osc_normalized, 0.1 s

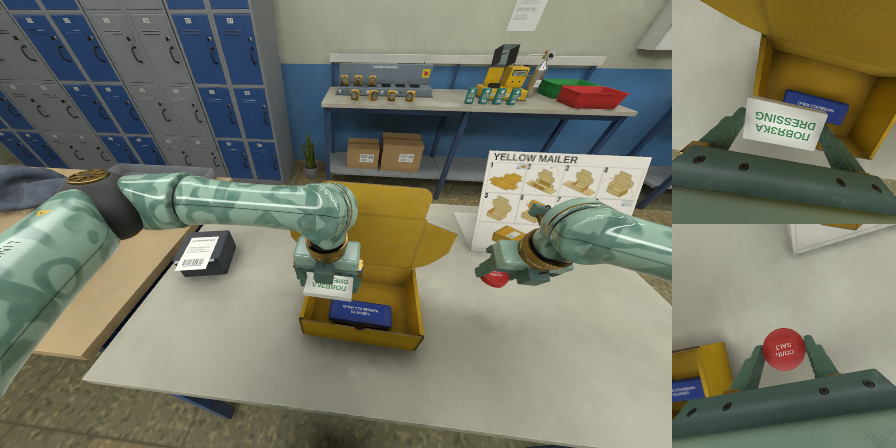R 494 -316 909, 33 0 -94, -3 -100 -1, 54. L 431 45 915, 7 0 -100, -5 -100 0, 98. Base. Head 5 43. Camera 172 7 1323, 73 7 -68, 9 -100 0

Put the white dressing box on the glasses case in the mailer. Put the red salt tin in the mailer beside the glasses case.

[-0.067, 0.053, 0.012, -0.002, 0.002, -0.010, 0.06, 0.001, -0.121, -0.051, 0.000, 0.000, 0.000, -0.74, 0.000, 0.000, 0.000, 0.000, 0.000]
